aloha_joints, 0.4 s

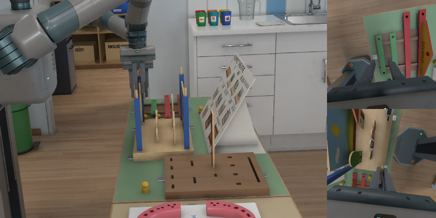R joints 119 -10 -115 105 -65 57 11, 422 155 147, 0 0 -100, -100 1 0, 12. L joints 91 79 -105 132 81 -80 -37, 409 412 54, 0 0 -100, 100 0 0, 46. Torso joints 656. Base. Camera 501 -1658 660, 0 95 -31, 100 -2 -4
[1.591, 1.381, -1.831, 2.299, 1.407, -1.390, -0.641, 0.36, 2.080, -0.167, -1.999, 1.830, -1.143, 0.992, 0.193, 0.09, 0.656, 0.000, 0.000, 0.000]

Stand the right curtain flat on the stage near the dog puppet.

[1.591, 1.380, -1.831, 2.299, 1.407, -1.391, -0.640, 0.36, 2.148, -0.081, -1.909, 1.824, -1.054, 1.105, 0.115, 0.12, 0.656, 0.000, 0.000, 0.000]
